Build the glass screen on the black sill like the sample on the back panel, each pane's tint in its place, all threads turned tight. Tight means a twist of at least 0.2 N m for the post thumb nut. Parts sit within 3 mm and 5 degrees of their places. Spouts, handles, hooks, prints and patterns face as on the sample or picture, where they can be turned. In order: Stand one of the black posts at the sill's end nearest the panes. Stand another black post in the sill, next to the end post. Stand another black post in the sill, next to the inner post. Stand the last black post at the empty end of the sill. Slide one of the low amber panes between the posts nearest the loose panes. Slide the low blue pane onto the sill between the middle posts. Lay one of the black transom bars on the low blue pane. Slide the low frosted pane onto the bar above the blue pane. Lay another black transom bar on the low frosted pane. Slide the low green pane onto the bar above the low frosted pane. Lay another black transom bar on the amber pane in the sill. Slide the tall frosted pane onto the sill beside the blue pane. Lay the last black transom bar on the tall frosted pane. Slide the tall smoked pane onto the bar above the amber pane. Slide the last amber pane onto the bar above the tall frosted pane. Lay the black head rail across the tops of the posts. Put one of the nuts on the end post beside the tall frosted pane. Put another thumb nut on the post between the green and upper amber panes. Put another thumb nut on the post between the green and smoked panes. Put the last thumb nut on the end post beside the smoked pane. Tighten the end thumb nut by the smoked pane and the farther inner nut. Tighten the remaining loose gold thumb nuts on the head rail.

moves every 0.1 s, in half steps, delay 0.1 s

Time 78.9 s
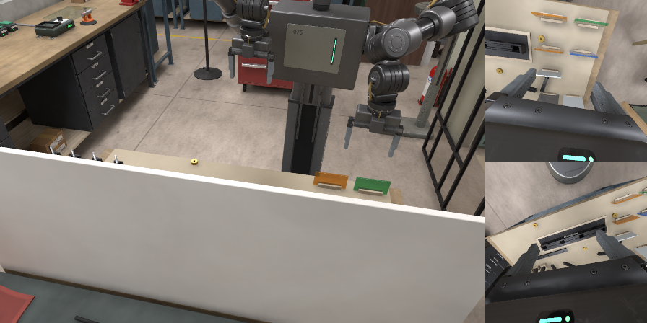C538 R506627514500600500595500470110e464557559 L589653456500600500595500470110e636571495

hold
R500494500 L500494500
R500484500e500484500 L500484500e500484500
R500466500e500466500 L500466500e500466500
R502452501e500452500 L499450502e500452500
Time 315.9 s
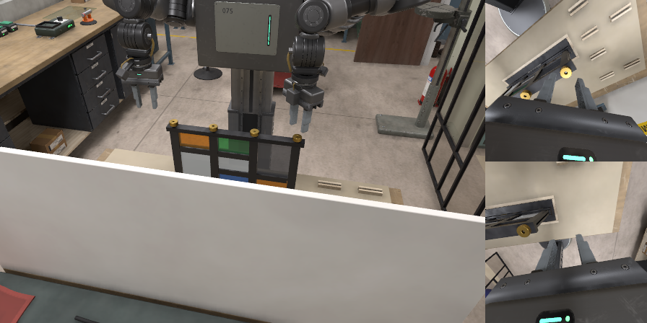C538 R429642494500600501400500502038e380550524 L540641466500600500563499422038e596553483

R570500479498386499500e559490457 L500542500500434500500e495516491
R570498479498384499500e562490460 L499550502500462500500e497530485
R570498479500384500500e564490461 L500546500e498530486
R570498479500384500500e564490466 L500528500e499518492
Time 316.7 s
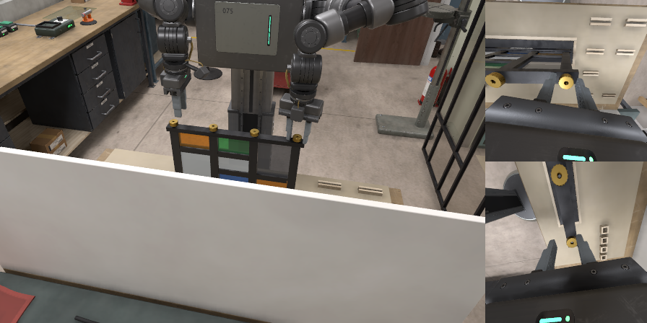C538 R455641486499600500493500400038e404546509 L540651466500600500592500461038e594558480

R570500479501386498500e569490480
R571502477501384498500
R568508477500388500500
R559526483500402500500
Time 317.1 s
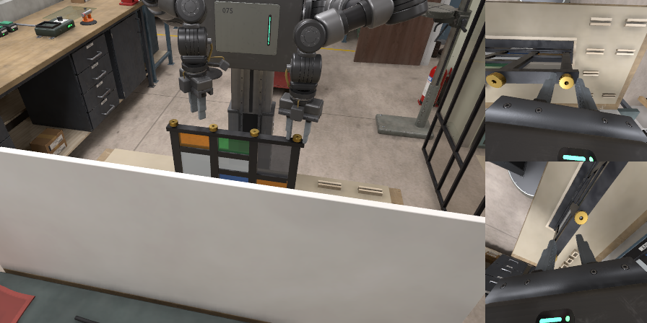C538 R469641482500600500564500423038e417544505 L540651466500600500592499460038e594558480

R545542487498422499500
R525550494498454499500
R508544496
R500530500
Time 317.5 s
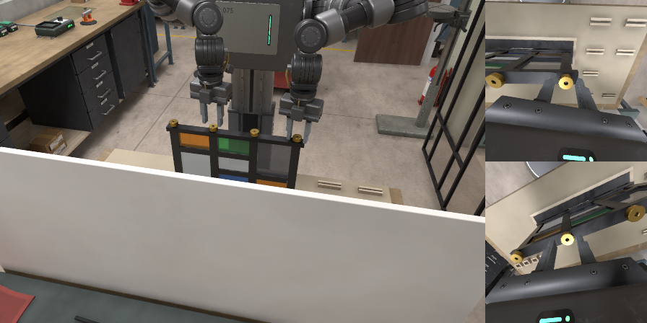C538 R478648479500600500594500466038e427548501 L540651466500600500592500460038e594558480

hold
hold
L502500501
hold
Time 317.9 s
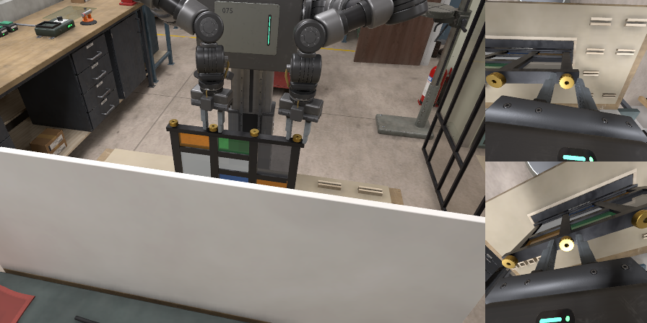C538 R478652479500600500595500468038e428550499 L539651466500600500592499460038e594558480

R500500500500500500462 L500500500500500500462
R498500499500502500500 L500500500
R498500499500528500500 L500500500502528501500
R500498500500574500500 L500500503502574501500
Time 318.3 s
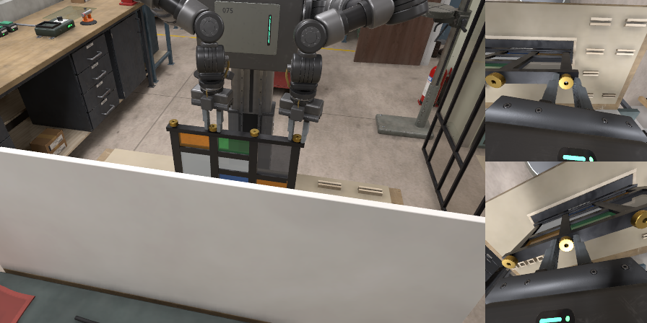C538 R478651479500600499595500467025e428550499 L540651466500600500592500460025e594558480

R500498500500616500500e492514494 L500500503500616500500e499490504
R500498500500634500500 L499500502500634500500
R500498500501636498500 L500500500500636500500e494484505
R500498500500638500500 L500500500500638500500
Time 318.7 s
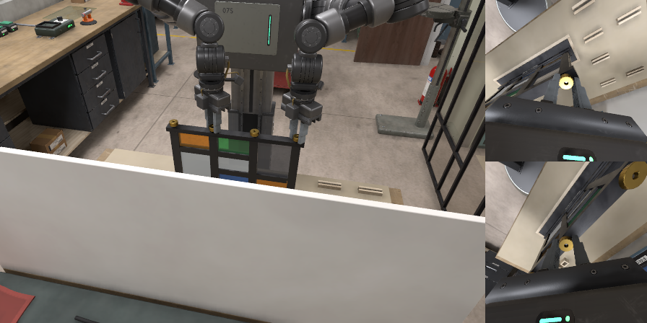C538 R478651479500600500558500419025e427553498 L540651467500600500552500414024e594556480

R500498500500638500500 L500500500500638500500
R499498502500638500500 L500500500500638500500e494486505
R499498502500636500500e491516495 L502500501500636500500
R499498502500638500500 L500500503500638500500
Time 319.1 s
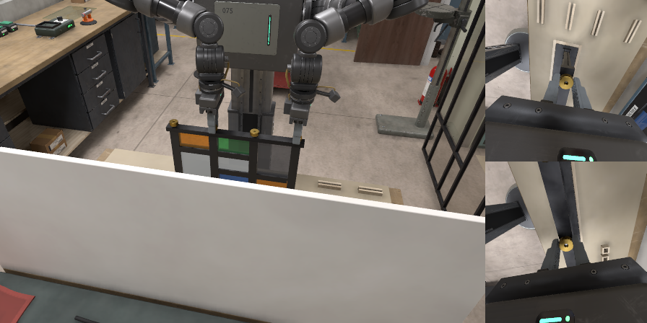C538 R478652479500600500473500404025e424558496 L540651466500600500466500406024e593554481

R502498501500638500500 L500500503500638500500
R502498501500636500500e501504498 L500500500500636500500e491486505
R502498501500638500500e504494501 L500500500500638500500
R500498500500638500500 L500500500500638500500
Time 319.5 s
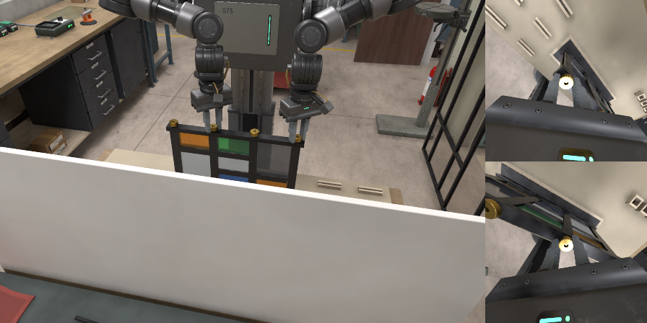C538 R478652479500600500408500461025e423561496 L540652467500600500405500468024e592552482

R499498502500636500500e500500500 L502498501500638500500e504508498
R500498500500636500500e503494502 L500498500500636500500
R502498501500638500500 L500498500500638500500
R502498501500638500500e501502498 L502498501500636500500
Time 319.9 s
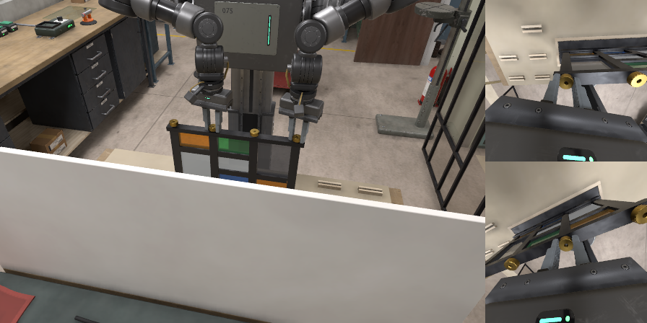C538 R478652479500600500412500548025e423560496 L540652466500600500417500555024e591551482

R500498503500638500500e502494501 L500498503500638500500e500502500
R499498502500638500500 L499498502500638500500
R499498502500638500500e500502500 L499498502500640500500
R502498501500638500500e502496501 L500498500500638500500
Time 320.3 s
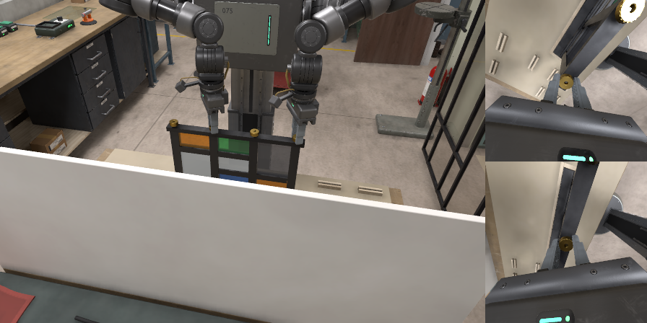C538 R478652479500600500483500599025e424560496 L540652467500600500490500600024e591551482

R502498501500638500500 L500498500500638500500e503502500
R500498500500638500500 L499498502500638500500
R500498500500620500500e494512495 L499498502500618500500e505508496
R500498500500588500500 L500498500500586500500
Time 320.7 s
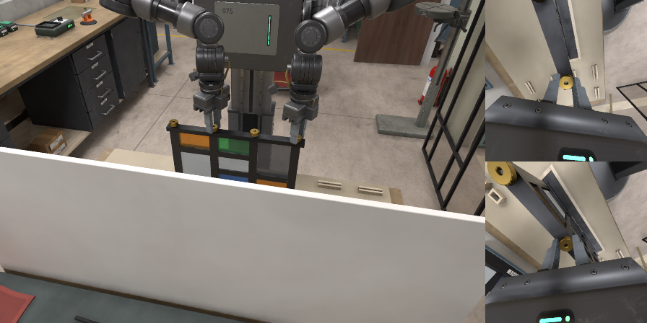C538 R478652479500600500566500575025e423561495 L540652467500600500572500569024e591551482

R499498502500544500513 L502498501500544500513
R499496502500510500500 L502498501500510500500
R499496502500466500500 L500498503500466500500
R502498501500416500500 L499498502500418500500
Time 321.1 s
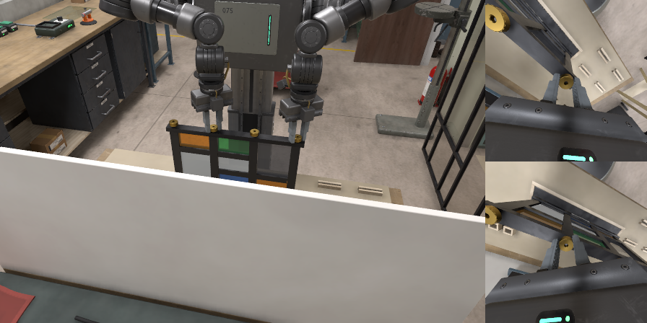C538 R478652479500600500590500544032e423562495 L540652466500600500593500537032e591551482

R502502501500380500500e508482506 L500500500500382500500
R500502500500366500500 L501500498500366500500e507510498
R500500500500364500500 L500500500500362500500
R499498502500362500500 L499500502500362500500
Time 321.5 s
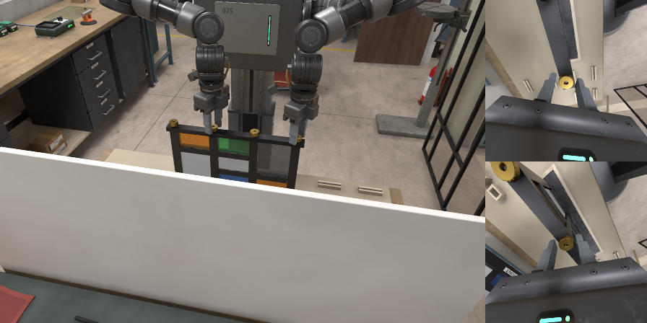C538 R478651479500600500544500590038e424559496 L540651466500600500551500586037e593553481

R499498502500362500500e508476509 L499500502500362500500e504512495
R500500500500362500500 L500500500500364500500
R500500500500364500500 L500500500500364500500
R500500500500364500500e509478507 L500500500500362500500
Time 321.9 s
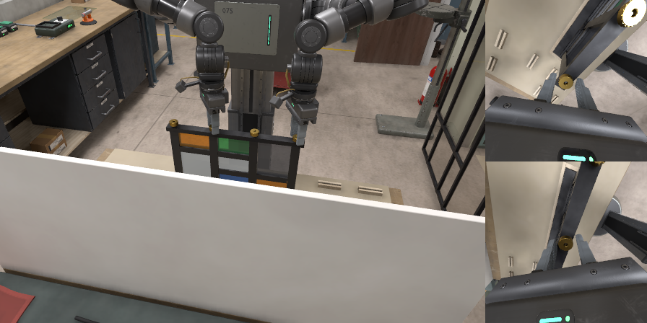C538 R478651479500600500457500590038e426555497 L540651467500600500464500593037e594555481

R500500500500362500500 L500500500500362500500
R500498500500364500500 L500500500500364500500e504508498
R500500503500364500500 L500500503501364498500
R499500502500362500500e514476511 L499500502501362498500
